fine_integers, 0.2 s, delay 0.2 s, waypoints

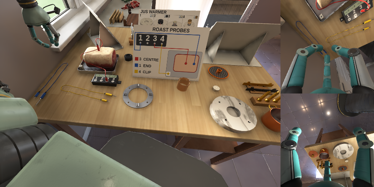R 334 -432 1122, 0 0 -100, 42 91 0, 142, tips 0 -82 147, 71 41 147, -71 41 147. L 414 654 1115, -1 0 -100, 27 -96 0, 28, tips 0 22 146, 19 -11 147, -18 -11 146. Base. Head 25 51. Camera 92 29 1417, 57 27 -78, 43 -90 0
33421,-43203,112197,-6795,-30653,-62,14210,0,-8184,14667,7071,4080,14674,-7071,4081,14673,41363,65378,111485,-31097,-4266,197,2757,0,2212,14638,1873,-1115,14679,-1847,-1089,14649,0,0,0,4412,8896

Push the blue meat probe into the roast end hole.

33513,-43178,112192,-6702,-30654,10,14210,0,-8180,14669,7068,4078,14675,-7068,4079,14675,41452,65391,111428,-31151,-4183,219,2725,0,2178,14696,1816,-1179,14661,-1853,-1100,14645,643,-5851,788,4414,8895
